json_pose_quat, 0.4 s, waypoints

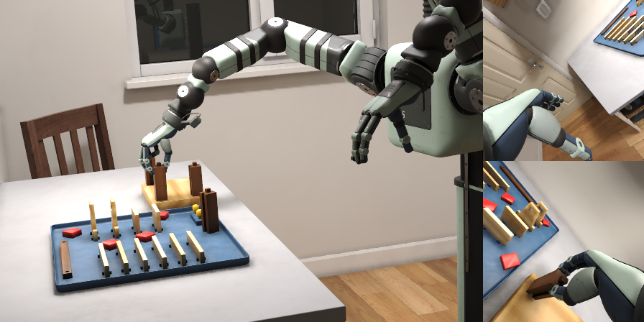R 577 -443 108, 2 0 -100, 98 -21 2, 16, tips 14 23 104, 20 52 105, 7 52 105, -8 36 47. L 437 352 266, 0 0 -100, -100 0 0, 81, tips 13 10 103, 18 -89 104, 3 -89 105, -11 -90 102. Base. Camera 1152 1436 554, -38 -90 -22, -91 41 -7
{"right": {"position": [0.577, -0.443, 0.108], "rotation": [0.004, 0.777, 0.629, 0.007], "gripper": 0.016, "thumb": [0.014, 0.023, 0.104], "index": [0.020, 0.052, 0.105], "middle": [0.007, 0.052, 0.105], "ring": [-0.008, 0.036, 0.047]}, "left": {"position": [0.437, 0.352, 0.266], "rotation": [0.001, 0.707, -0.707, -0.001], "gripper": 0.081, "thumb": [0.013, 0.010, 0.103], "index": [0.018, -0.089, 0.104], "middle": [0.003, -0.089, 0.105], "ring": [-0.011, -0.090, 0.102]}, "base": [0.000, 0.000, 0.000]}

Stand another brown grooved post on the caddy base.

{"right": {"position": [0.577, -0.443, 0.098], "rotation": [0.000, 0.778, 0.629, 0.009], "gripper": 0.001, "thumb": [0.016, 0.047, 0.095], "index": [0.018, 0.039, 0.100], "middle": [0.005, 0.039, 0.099]}, "left": {"rotation": [0.001, 0.707, -0.707, 0.000]}}
